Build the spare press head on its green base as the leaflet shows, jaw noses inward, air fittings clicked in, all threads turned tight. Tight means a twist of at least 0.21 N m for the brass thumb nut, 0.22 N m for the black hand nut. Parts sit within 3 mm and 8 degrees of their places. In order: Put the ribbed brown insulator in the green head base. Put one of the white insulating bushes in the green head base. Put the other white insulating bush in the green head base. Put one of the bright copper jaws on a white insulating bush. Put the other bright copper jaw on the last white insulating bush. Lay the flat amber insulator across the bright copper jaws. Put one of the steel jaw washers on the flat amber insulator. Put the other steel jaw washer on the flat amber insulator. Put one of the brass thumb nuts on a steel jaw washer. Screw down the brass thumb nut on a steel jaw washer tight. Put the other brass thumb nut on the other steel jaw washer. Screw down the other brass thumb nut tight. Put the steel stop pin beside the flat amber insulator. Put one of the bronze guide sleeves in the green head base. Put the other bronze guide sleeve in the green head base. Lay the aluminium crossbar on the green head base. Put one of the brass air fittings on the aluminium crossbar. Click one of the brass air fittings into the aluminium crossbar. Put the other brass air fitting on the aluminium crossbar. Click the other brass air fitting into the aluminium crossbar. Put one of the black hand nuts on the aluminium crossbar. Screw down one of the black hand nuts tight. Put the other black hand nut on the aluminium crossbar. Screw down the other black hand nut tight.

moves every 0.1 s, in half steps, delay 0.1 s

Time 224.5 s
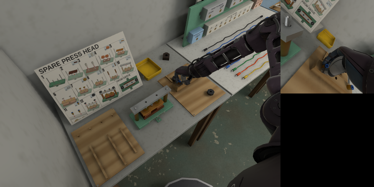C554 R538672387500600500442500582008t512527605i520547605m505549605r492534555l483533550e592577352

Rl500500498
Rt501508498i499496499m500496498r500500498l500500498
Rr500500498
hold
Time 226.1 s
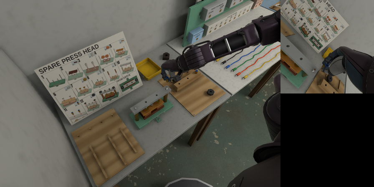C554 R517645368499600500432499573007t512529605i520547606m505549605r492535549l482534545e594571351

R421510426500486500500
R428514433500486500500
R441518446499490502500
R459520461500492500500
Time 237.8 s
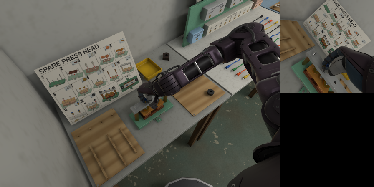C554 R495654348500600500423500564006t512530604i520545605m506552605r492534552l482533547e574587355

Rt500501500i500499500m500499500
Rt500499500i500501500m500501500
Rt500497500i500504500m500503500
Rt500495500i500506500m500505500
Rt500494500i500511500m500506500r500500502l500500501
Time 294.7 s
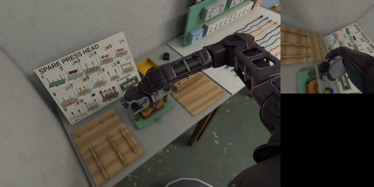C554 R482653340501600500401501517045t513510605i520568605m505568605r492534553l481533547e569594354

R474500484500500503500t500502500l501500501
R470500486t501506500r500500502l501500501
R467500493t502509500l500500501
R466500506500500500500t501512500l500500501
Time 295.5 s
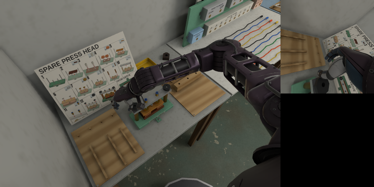C554 R472653341500600500401500517037t518518604i520568605m505568605r492534555l482533549e560598353

R518500525t491497500
R527502515t493493501
R532502503t496491501
R529500490t500490501
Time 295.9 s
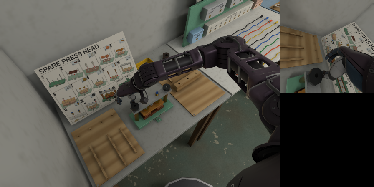C554 R476653346500600500401500517035t507520603i520568605m505568605r492534555l482533549e563596353

R525500479t503489501
R519498471t505490501
R507498467t508492501
R494498466t510496501
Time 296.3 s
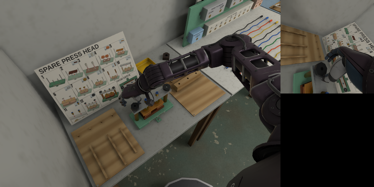C554 R480653343500600500401500517047t505508604i520568605m505568605r492534555l482533549e567595354

R483500470t510500500
R474500478t509505500
R469498490t507508500
R468498504t504510500
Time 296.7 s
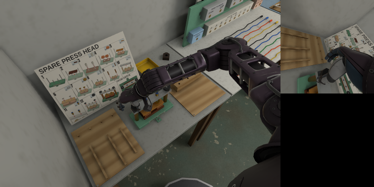C554 R477653338500600500401500517053t515502604i520568605m505568605r492534555l482533549e564597353

R473498517t500511500
R481498526t497511500
R493498530t495509500
R507500532t493505500
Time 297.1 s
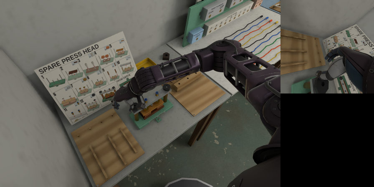C554 R472653341500600499401500517041t522514604i520568605m505568605r492534555l482533549e560599353

R518502528t491500501
R527502517t489495501
R533502504t490491501
R533502491t493487501
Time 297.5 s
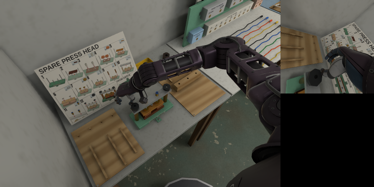C554 R475653346500600500401500517032t512523603i520568605m505568605r492534555l482533549e563596353

R529502480t498485501
R519500471t502486501
R507500470t504489500
R494500466t507493500
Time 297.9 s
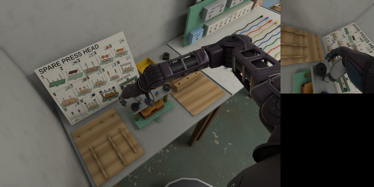C554 R480653343500600500401500517047t504508604i520568605m505568605r492534555l482533549e567595354

R483500470t509498500
R475498480t509503501
R469498490t508506501
R466498503t505509500
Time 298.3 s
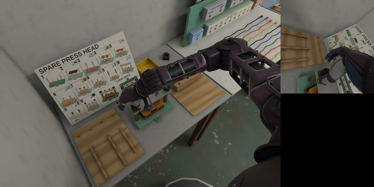C554 R477653338500600500401500517055t513501604i520568605m505568605r492534555l482533549e565598353

R472500515t501511500e479498501
R481498526t498513500
R492498532t495512500
R506500534t491508500
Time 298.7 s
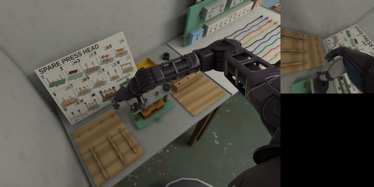C554 R472653340500600499401500517044t523511604i520568605m505568605r492534555l482533549e560598353

R518502528t489502500
R527502517t489497500
R532502506t491491501
R532502493t494488501
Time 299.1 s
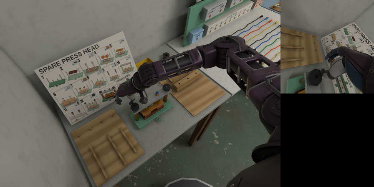C554 R475653346500600500401500517032t512523603i520568605m505568605r492534555l482533549e563596353

R527502480t498485501
R519500471t502486501
R507500470t505489501
R496498468t507494501
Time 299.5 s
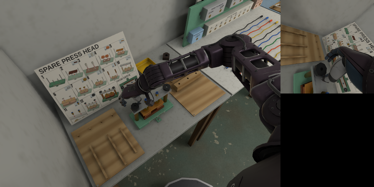C554 R480653343500600500401500517047t504509604i520568605m505568605r492534555l482533549e567595354

R483498470t509498501
R474498478t509503501
R468498492t508507501
R468498504t506510501
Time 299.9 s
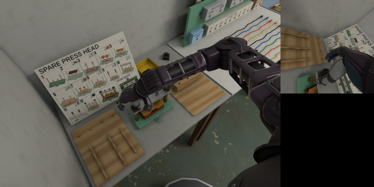C554 R477653338500600500401500517055t513500604i520568605m505568605r492534555l482533549e564597353

R472498515t502513500
R481498526t498514500
R492500532t496512500
R504500532t494507500
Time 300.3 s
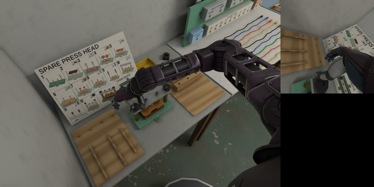C554 R472653341500600499401500517043t522512604i520568605m505568605r492534555l482533549e560598353

R517500527t492502500
R526500519t490497500
R532502508t488492500
R532502493t490488501
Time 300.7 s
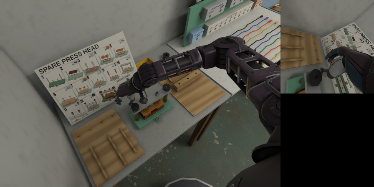C554 R475653346500600500401500517031t515524603i520568605m505568605r492534555l482533549e563596353

R532502480t494485501
R528500469t500484501
R524500471t505487501
R519502480t508492501
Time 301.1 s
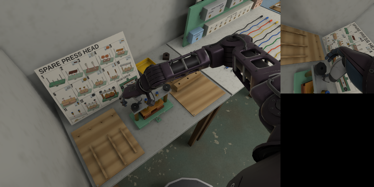C554 R481653342500600500401500517046t504510603i520568605m505568605r492534555l482533549e568595354

R515502492t506500501
Rt504504500
Rt502505500
Rt501504500
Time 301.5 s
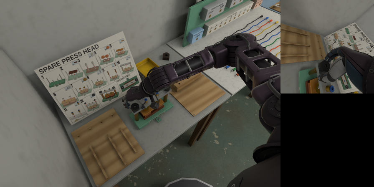C554 R484653341500600500401500517046t512509604i520568605m505568605r492534555l482533549e570594354

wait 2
R491498498
R483496496501500498500
R475496490
R474498484
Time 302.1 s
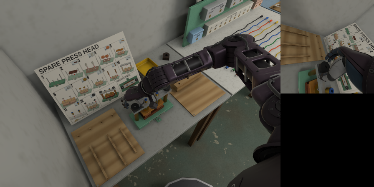C554 R482653341500600500401500517045t512510604i520568605m505568605r492534555l482533549e569595354

R472498484
R469498490t501507500
R467498499t501510500
R468498510t499513500
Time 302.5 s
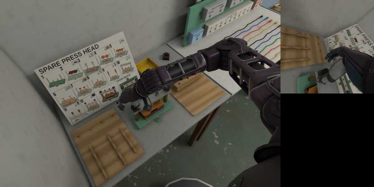C554 R477653338501600500401501517053t514502604i520568605m505568605r492534555l482533549e564598353

R475498524t496514500
R486500533t493513499
R500502534t491507499e508484506
R514502530t491501500
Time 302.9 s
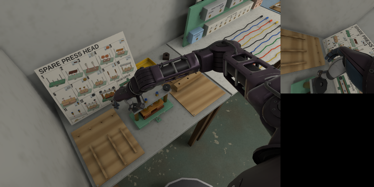C554 R472653341501600500401501517038t518517604i520568605m505568605r492534555l482533549e560599352

R523498516t496497500
R527498505t499494501
R526498493t502493501
R527500486t504490501
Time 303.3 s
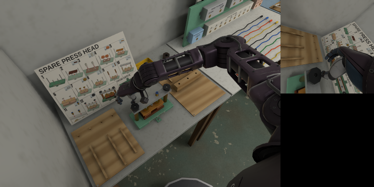C554 R476653346500600500401500517035t509520603i520568605m505568605r492534555l482533549e564596354

R526500475t506489501
R527500468t507489501
R524502468t510489501
R519502477500496500500t512492500
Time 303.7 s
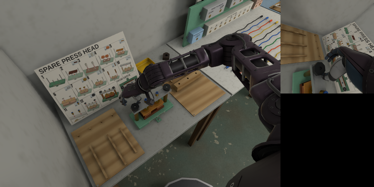C554 R481653344501600500401501517043t505512604i520568605m505568605r492534555l482533549e568594354

R512502492498470499500t504499500
R506502499498436499500t498504500
R500500503500418500500
R499498502500414500500t497504500
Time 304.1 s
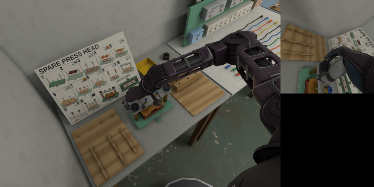C554 R484654340501600500400501495048t516507604i520568605m505568605r492534555l482533549e570592354

R498498499500410500500
R498496496499406502500
R498496496499406502500
R500498497497408500500
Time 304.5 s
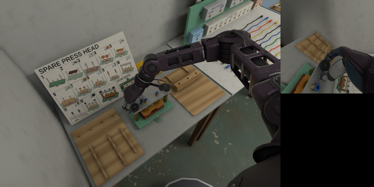C554 R484653341501600501422501438045t513511605i520568605m505568605r492534555l482533549e564592355

R500498497497432500500
R500500497500468500500
hold
hold
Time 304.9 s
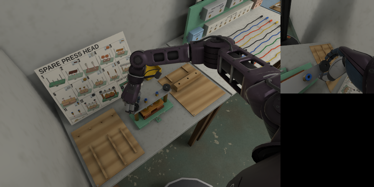C554 R484653341500600499458499409045t513511605i520568605m505568605r492534555l482533549e554596353

hold
R500498497
hold
R500498497500494500500
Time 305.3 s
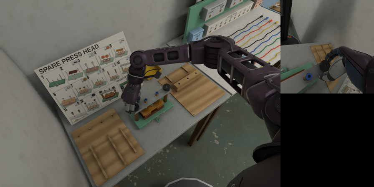C554 R484653341500600500458500409045t513511605i520568605m505568605r492534555l482533549e554596353

R501500498500488500500
R500500497500488500500
hold
hold
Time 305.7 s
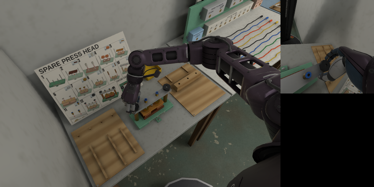C554 R484653341500600500464500407045t513511605i520568605m505568605r492534555l482533549e553596353

hold
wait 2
Rt500505500i500495500m500495500l500499501
hold
Ri500495500m500495500
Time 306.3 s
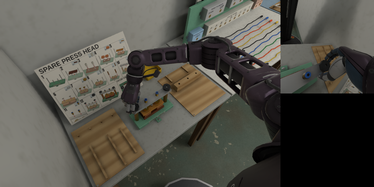C554 R484653341500600500464500407040t513513605i520565605m505566605r492534555l482533550e553596353

Rt500504500i500496500m500495500
Rt500504500i500496500m500495500
Rt500504500i500501500m500499500
Rt500504500m500501500
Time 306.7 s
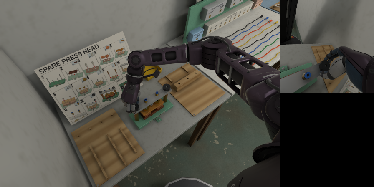C554 R484653341500600500464500407031t513517605i520561605m505561606r492534555l482532550e553596353

Rt500506499i499497500m500496499
Rt501519494i499489498m500488496r500500498l501501498
Rt503531488i498482496m499481493
R501498498500502500500t504533486i498481495m499480492r500500497
R501498498500514500500t504534485i498481494m499480492l501500498
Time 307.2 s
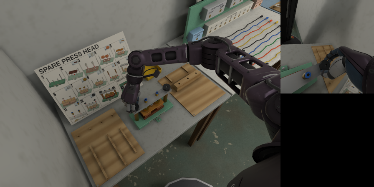C554 R484653341500600500464500407028t513521604i520561605m505561605r492534554l482533549e553596353

R501498498500528500500r500500498
R501498498500534500500r500500498l500500498
R500498497502536501500r500500498l500500498
R500498497502538501500
